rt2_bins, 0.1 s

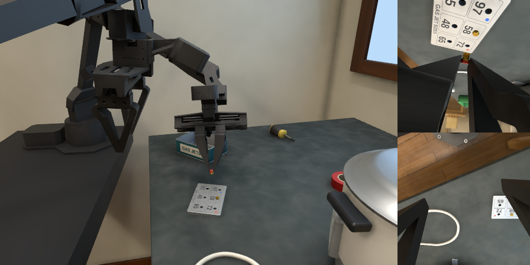R 288 -3 184, -8 1 -100, 4 100 0, 66. L 424 101 69, -7 -61 -79, 98 -20 7, 7. Camera 371 -384 334, 6 93 -37, 100 -7 -3

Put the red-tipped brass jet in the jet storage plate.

0 128 128 128 128 128 128 0 128 120 126 118 132 132 231
